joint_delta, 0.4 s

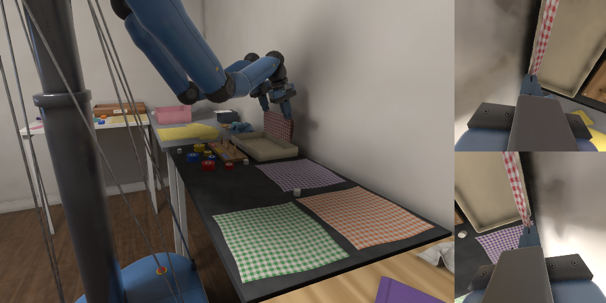R joints -31 38 71 -10 -92 -61, 642 71 947, 34 0 -94, 94 0 34, 2. L joints 6 26 93 2 -98 -95, 642 264 947, 34 0 -94, -94 -1 -34, 2. Torso joints 687. Base. Camera 64 -836 1151, 31 89 -32, 94 -33 -1

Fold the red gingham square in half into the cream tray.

R485546394496560525499 L528519445508537474499 B500500500
